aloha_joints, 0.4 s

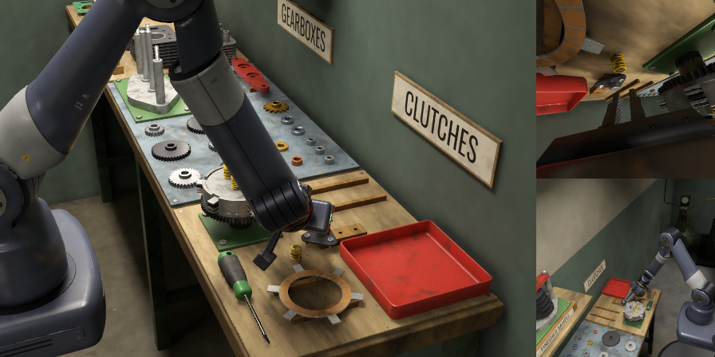R joints 22 48 105 84 48 37, 521 -6 59, 49 60 -63, -77 64 1, 16. Torso joints 478. Base. Camera 83 -880 715, 33 79 -51, 92 -39 0
[0.378, 0.831, 1.830, 1.459, 0.836, 0.650, 0.14, 0.478, 0.000, 0.000, 0.000]

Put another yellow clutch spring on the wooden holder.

[0.283, 0.720, 1.586, 0.687, 1.003, 1.076, 0.25, 0.478, 0.000, 0.000, 0.000]
